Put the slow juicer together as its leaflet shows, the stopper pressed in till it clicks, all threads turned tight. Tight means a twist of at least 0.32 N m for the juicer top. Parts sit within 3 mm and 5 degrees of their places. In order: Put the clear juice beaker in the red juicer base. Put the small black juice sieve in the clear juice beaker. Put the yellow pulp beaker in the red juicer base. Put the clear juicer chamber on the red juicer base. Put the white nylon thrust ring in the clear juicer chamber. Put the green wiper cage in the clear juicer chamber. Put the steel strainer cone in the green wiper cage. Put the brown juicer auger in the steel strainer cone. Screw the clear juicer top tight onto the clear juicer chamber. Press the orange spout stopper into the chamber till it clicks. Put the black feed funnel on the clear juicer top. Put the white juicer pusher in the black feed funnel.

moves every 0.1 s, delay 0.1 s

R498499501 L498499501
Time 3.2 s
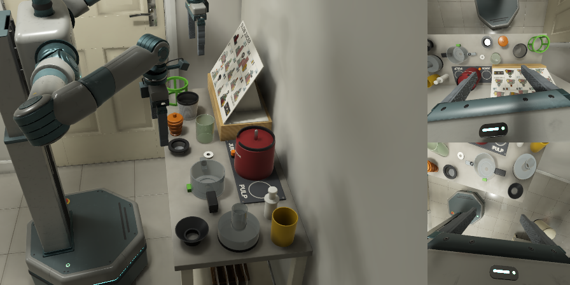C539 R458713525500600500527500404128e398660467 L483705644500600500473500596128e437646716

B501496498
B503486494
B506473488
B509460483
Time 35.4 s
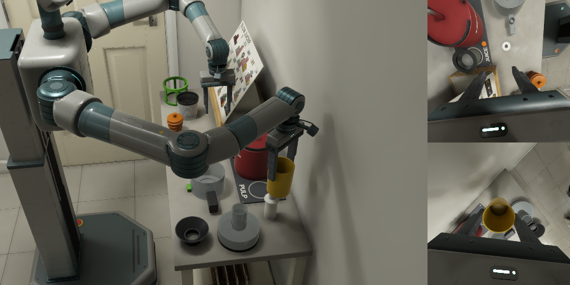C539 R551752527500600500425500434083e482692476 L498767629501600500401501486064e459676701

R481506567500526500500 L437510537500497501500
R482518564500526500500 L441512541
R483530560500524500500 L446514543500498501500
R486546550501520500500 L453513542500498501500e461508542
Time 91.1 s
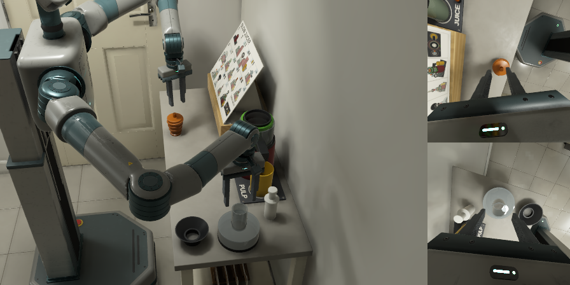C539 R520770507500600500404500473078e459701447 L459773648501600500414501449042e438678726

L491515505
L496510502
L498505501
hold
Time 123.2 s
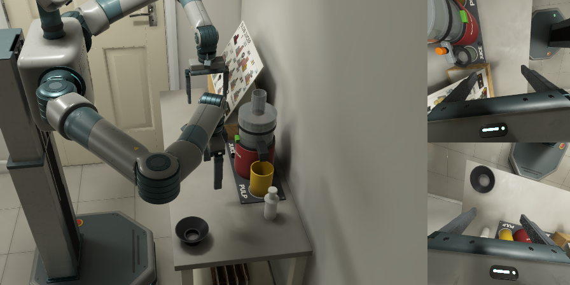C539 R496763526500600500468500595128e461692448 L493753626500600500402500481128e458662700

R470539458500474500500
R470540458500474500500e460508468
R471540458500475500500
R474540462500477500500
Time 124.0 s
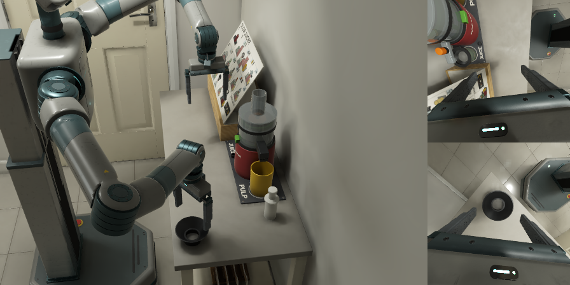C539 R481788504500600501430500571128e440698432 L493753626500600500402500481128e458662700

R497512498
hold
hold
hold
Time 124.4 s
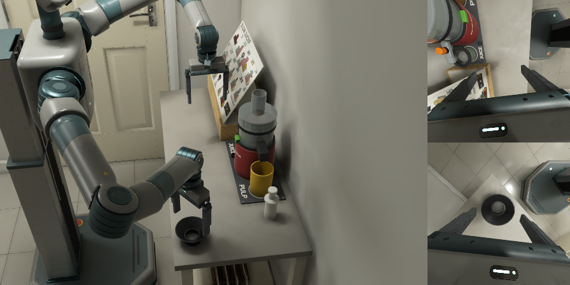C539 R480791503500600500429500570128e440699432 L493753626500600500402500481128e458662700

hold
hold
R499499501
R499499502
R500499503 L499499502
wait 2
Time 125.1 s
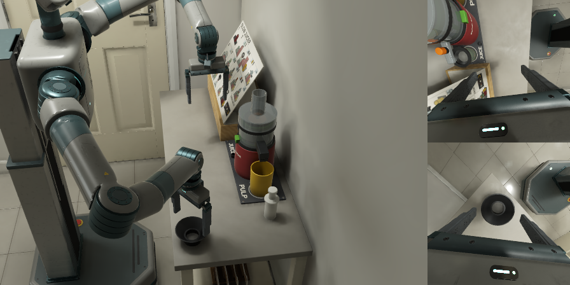C539 R481791504500600501429500570128e440699433 L493753626500600500402500481128e458662700

R499499501
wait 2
R499502500
R499506499
R499515498
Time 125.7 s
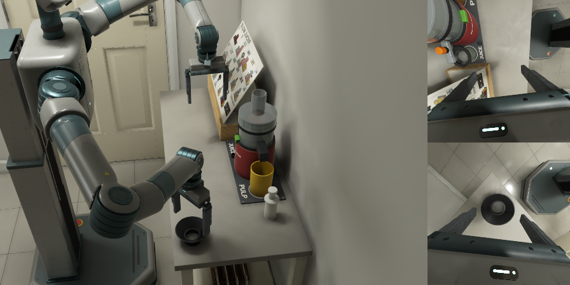C539 R481792504500600500429500570128e440699433 L493753626500600500402500481128e457662700

R499522498
R499525499
R499524499
R499520500
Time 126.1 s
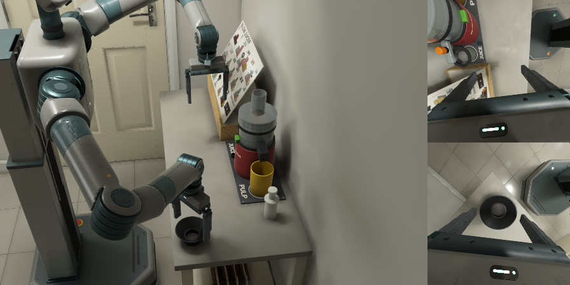C539 R481799503500600501429499570128e441702433 L493753626500600500402500481128e457662700

R498515500
hold
R499503501
hold
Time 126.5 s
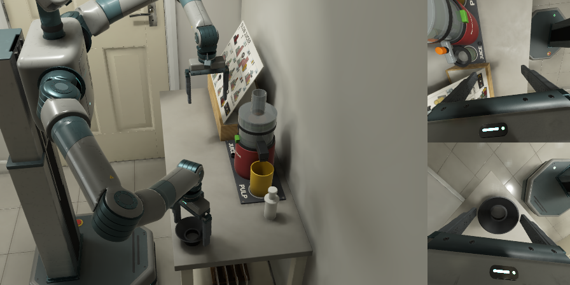C539 R480803503500600501429500570128e441704434 L493753626500600500402500481128e457662700

hold
hold
R499499501499500500460
R499499501499499500460
R499499501500499500460
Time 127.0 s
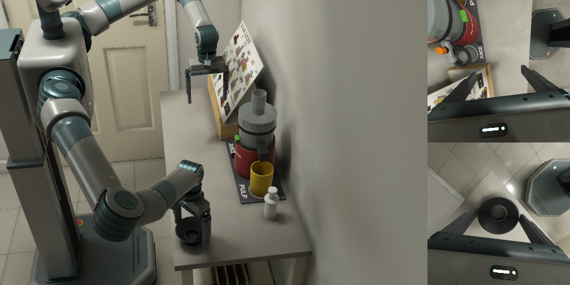C539 R481803503500600500429500570110e442704434 L493753626500600500402500481128e457662700

R499499501500500500490
R499496500500500500490
R499491500500500500490
R501481503
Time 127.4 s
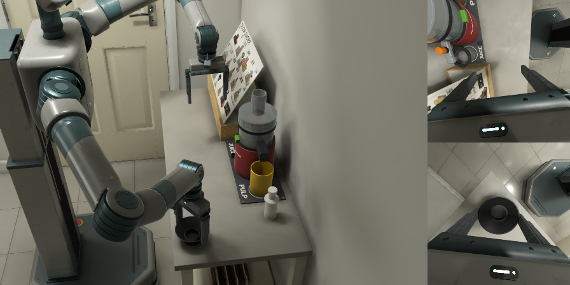C539 R481802503500600500428500570110e441704434 L493753626500600500402500481128e457662700

R504470508e505489501
R509459516e513486506
R515449526500499500500
R521444535500498500500
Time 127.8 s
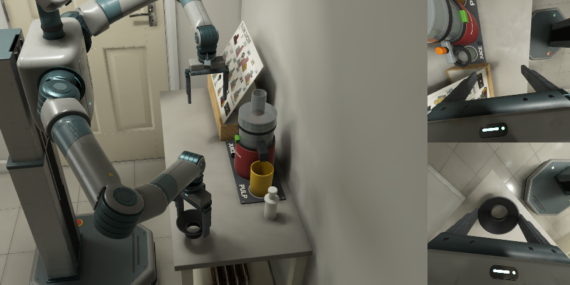C539 R483792506500600500428500570110e444700435 L493753626500600500402500481128e457662700

R525441541500497500500 L499500501
R526441544
R527441545499497500500
R527442545e544478538
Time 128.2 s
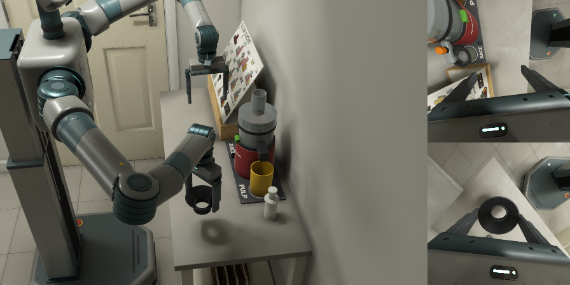C539 R491774519500600500427500568110e455695443 L493754626500600500402500481128e458662700

R527442546500497500500e542474539
R528442546500497500500
R528441546
R527441546500497500500
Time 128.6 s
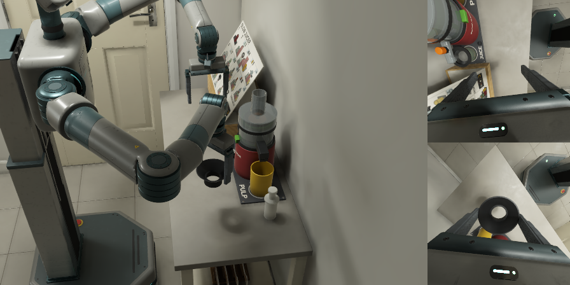C539 R501757533499600500425500566110e468687455 L493754626500600500402500481128e457662700

R527441546
R527442546500497499500
R528442546
R528442545500497499500
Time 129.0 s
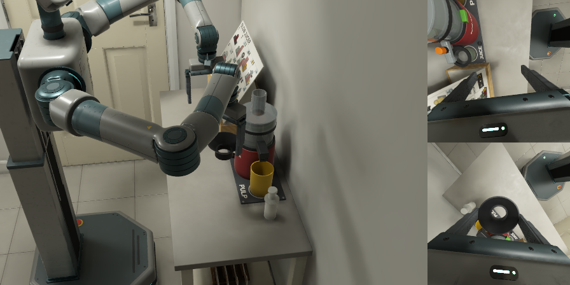C539 R510739547500600500423500564110e477679468 L493754626500600500402500481128e457662700

R527442546
R527442546500497500500e520467553
R528443547
R529446548500497500500
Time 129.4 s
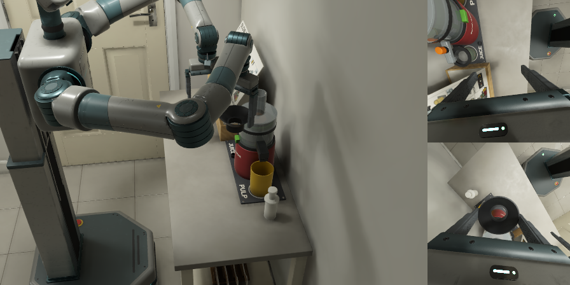C539 R519721561499600500421499561110e484669485 L493753626500600500402500481128e457662700

R531451551500497499500e511461564
R533459554500497499500e509464569
R535468557500497499500
R534479555500497498500
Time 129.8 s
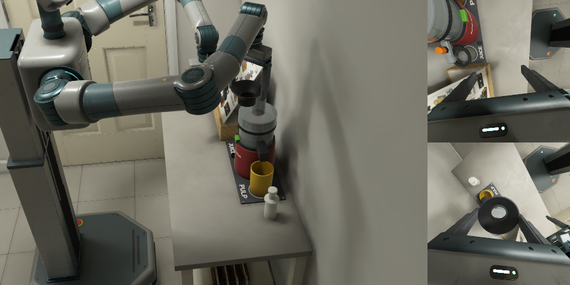C539 R529708577499600500419499559110e488658505 L493753626500600500402500481128e458662700

R530492549500497498500
R523503537
R514512522
R507515510501499499500
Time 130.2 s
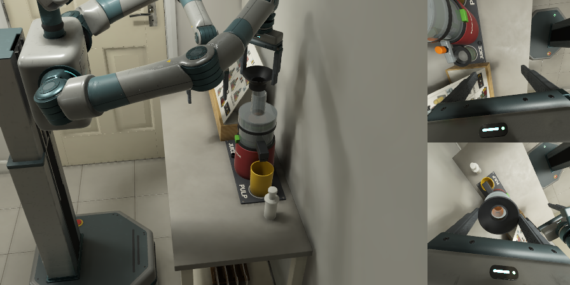C539 R538707590500600499418500557110e489657522 L493754627500600500402500481128e458662700

R502513503
R500509500
hold
hold
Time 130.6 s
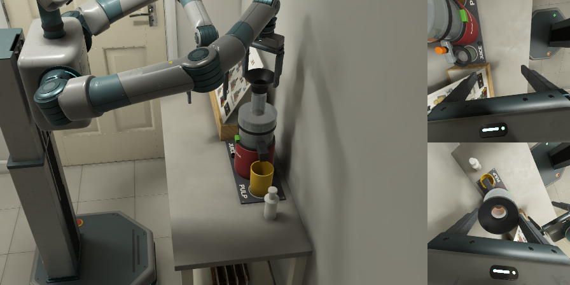C539 R539710591500600500417500556110e490659522 L493753626500600500402500481128e458662700

hold
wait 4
R499499498
hold
R498499497
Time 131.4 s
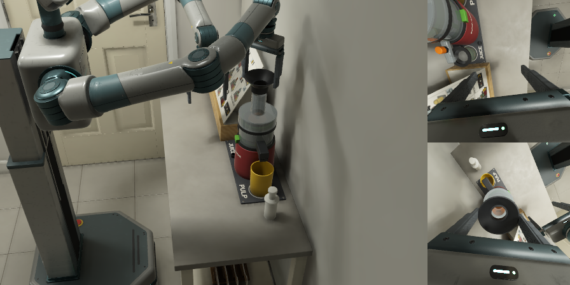C539 R539711591500600500417500556110e490659522 L493754626500600500402500481128e457662700

R498499498
hold
hold
R499502500
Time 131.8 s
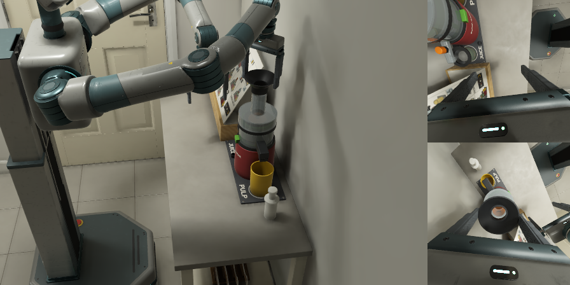C539 R539711591500600500417500556110e490659522 L493754626500600500402500481128e458662700

R499505500
R499509499
R498511499
R498513499
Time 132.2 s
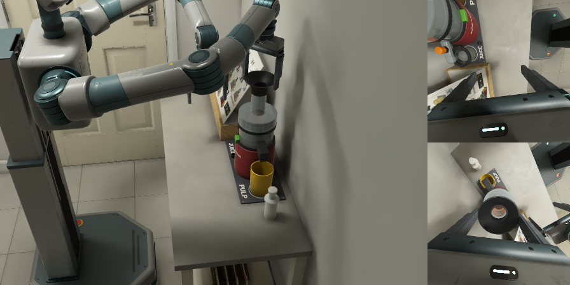C539 R539713591500600500417500556110e490660521 L493754626500600500402500481128e458662700

R498514499
R498515500
R499518500
hold
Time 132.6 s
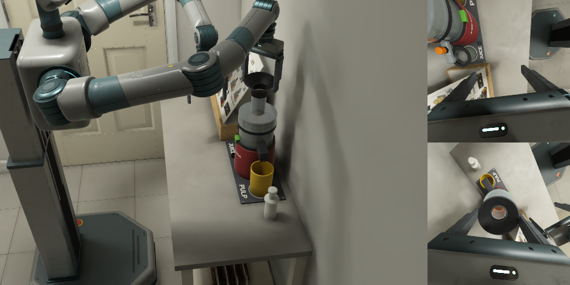C539 R538716590500600501417500556110e491662520 L492753626500600500402500481128e458662700

hold
R498499500
hold
hold
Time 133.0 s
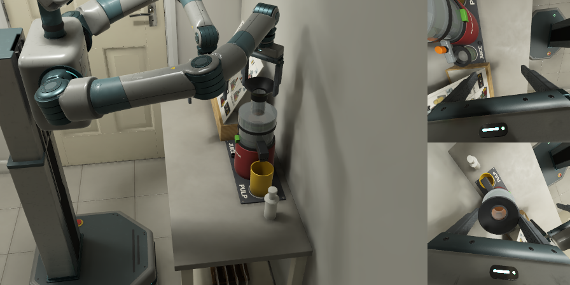C539 R539719591500600500417500556110e491663520 L493754626500600500402500481128e457662700

L499499499
R499499499500500500518
hold
hold
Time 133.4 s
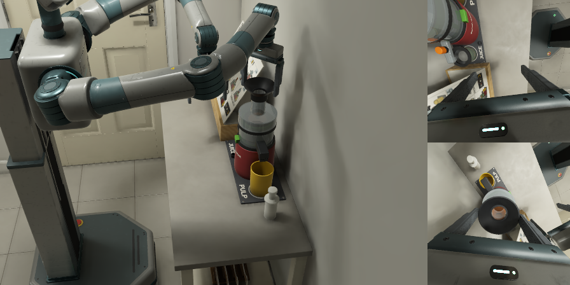C539 R539719591500600500417500556128e491663520 L493754626500600500402500481128e458662700

hold
hold
R499495500
R499489500
R499479499
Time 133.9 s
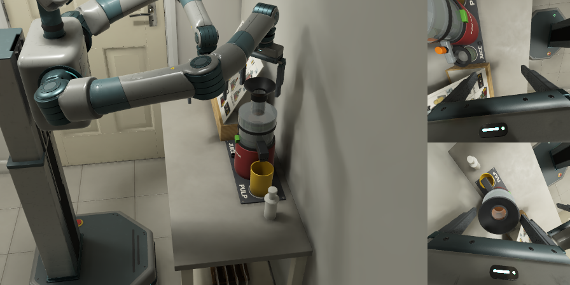C539 R539718591500600500417500556128e491663520 L493754626500600500402500481128e458662700

R499472497
R500470488
R501475477
R505484461
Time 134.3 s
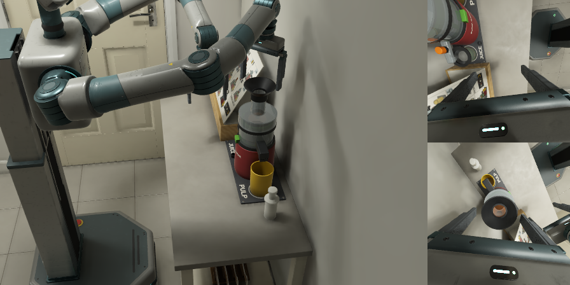C539 R539709588500600500417500556128e490659520 L493753626500600500402500481128e458662700

R508494447
R509508439
R509520436500500500497
R509534440
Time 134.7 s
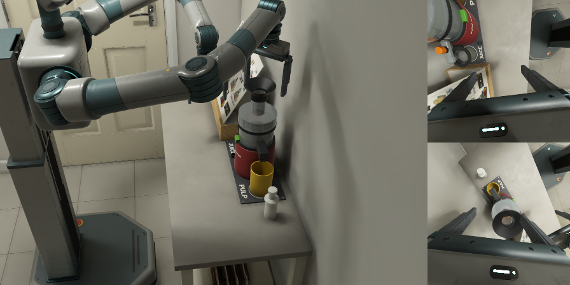C539 R542710571500600500417500556125e489660506 L493753626500600500402500481128e458662700

R508543445500500500476
R507552451
R506556456500501500477
R505559458e495530469
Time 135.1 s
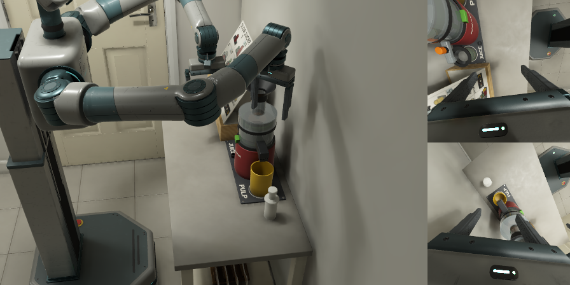C539 R544725555500600500417500556078e487669492 L493753626500600500402500481128e458662700

R505559459499500500480e494530472
R505559460
R505559460
R505560461500500500500
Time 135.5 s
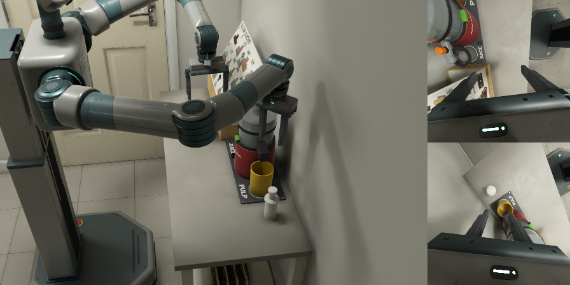C539 R546744543500600500417500556058e485678483 L493753626500600500402500481128e457662700

R505559462
R504556467
R503550473
R501539482
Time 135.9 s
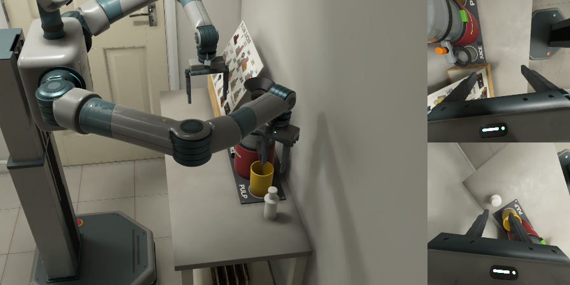C539 R548762532500600500417500556058e483687477 L493753626500600500402500481128e457662700

R500529489
R500519496
R499512499
hold
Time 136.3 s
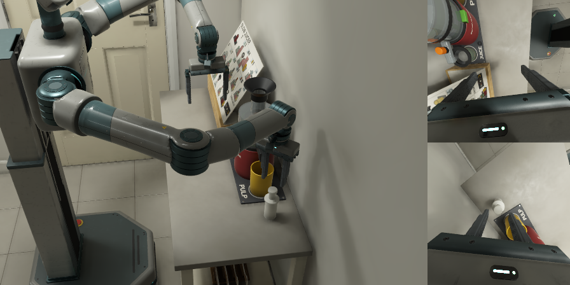C539 R549770529500600500417500556058e482692476 L493753626500600500402500481128e457662700

hold
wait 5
R499498502
hold
hold
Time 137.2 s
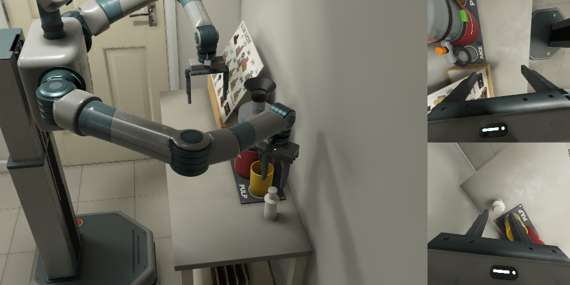C539 R549770529500600500417500556058e482692476 L493753626500600500402500481128e458662700

hold
hold
R499502500
R499507499
R499515499
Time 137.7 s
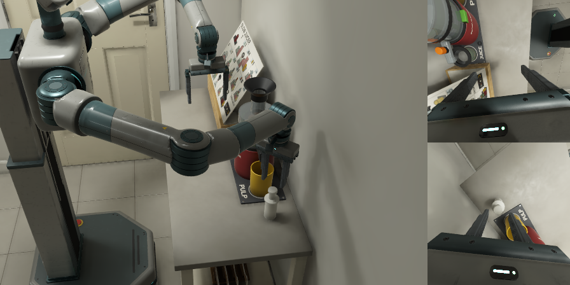C539 R549771529500600500417500556058e482692476 L493753626500600500402500481128e458662700

R499522498
R499525499
R499524499
R499519500
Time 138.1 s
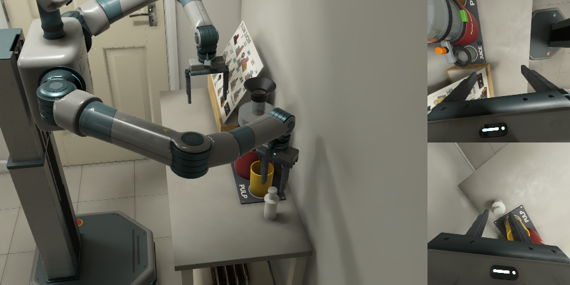C539 R549777529500600500417500556058e482696477 L493753626500600500402500481128e458662700

R499514500
hold
R499503500
hold
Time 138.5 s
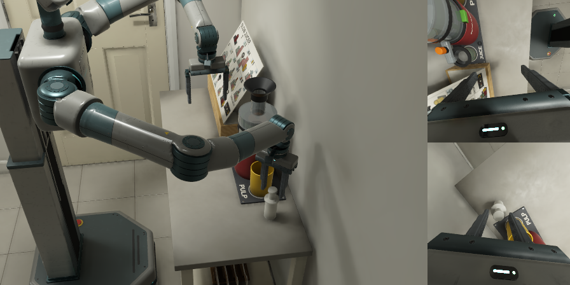C539 R549782529500600500417500556058e482698477 L493753626500600500402500481128e458662700

hold
hold
R499499501500500500460
R499499501500500500460
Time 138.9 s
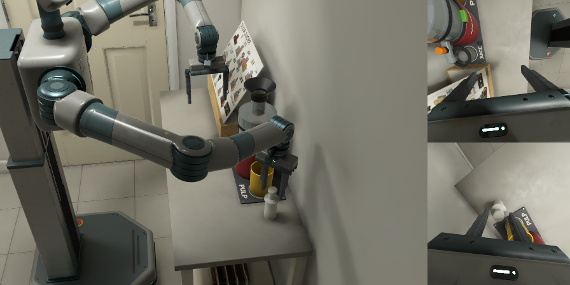C539 R549782529500600500417500556056e482698477 L493753626500600500402500481128e457662700

R499499501500500500460
R498499500500500500469
R498498500
R498494500
R499487501
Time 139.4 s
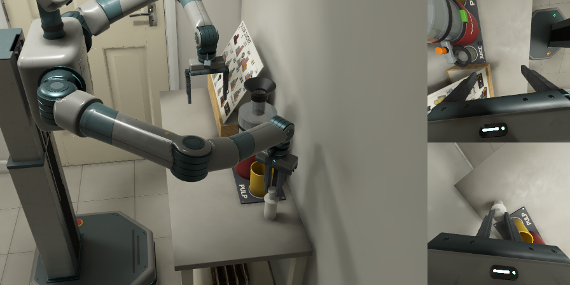C539 R549782529500600500417500556030e482698477 L493753626500600500402500481128e458662700

R499475503
R498463507
R497449513e503474504
R495439518e506468509
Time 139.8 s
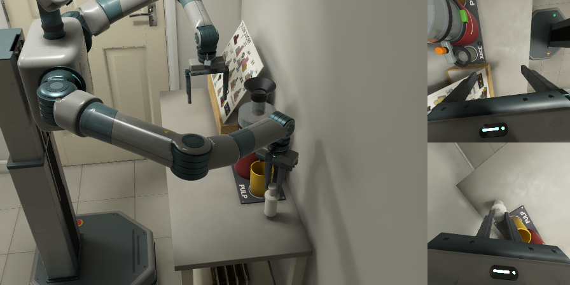C539 R549775530500600500417500556030e482693477 L493753626500600500402500481128e457662700

R495432523
R494429526
R494429528
R493429529
